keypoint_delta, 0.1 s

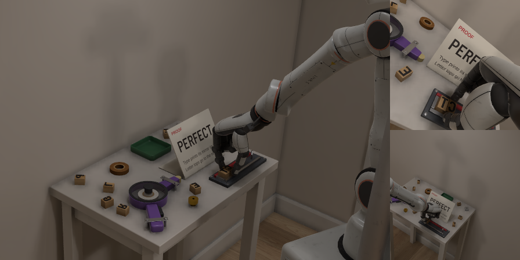R 154 955 1621, 1 100 0, -76 1 65, 12, tips 22 42 176, 22 87 179, 9 64 89, -15 61 80, -31 59 72. Camera 993, 3 46 89, 100 -6 0

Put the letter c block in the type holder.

R500501500504499497497499503t500499500i500501500m500499501r500501500l501500501
